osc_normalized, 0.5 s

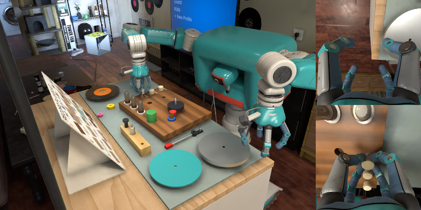R 456 -198 79, 0 0 -100, -72 -70 0, 19, tips 0 -15 123, 14 0 122, 0 17 123, -18 0 123. L 470 403 135, 1 0 -100, 64 -77 1, 70, tips 0 42 123, 42 0 123, 0 -42 123, -42 0 123. Base. Camera 1015 682 584, -52 -70 -49, -78 62 -6

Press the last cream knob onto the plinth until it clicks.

[0.006, 0.000, -0.061, 0.000, 0.000, 0.000, 0.93, -0.006, -0.003, 0.005, 0.001, 0.000, 0.006, 0.000, 0.000, 0.000, 0.000, 0.000, 0.000, 0.000, 0.000, 0.000, 0.000, 0.000, 0.000, -0.11, 0.000, 0.000, 0.000, 0.000, 0.000, 0.000, 0.000, 0.000, 0.000, 0.000, 0.000, 0.000, 0.000, 0.000, 0.000]
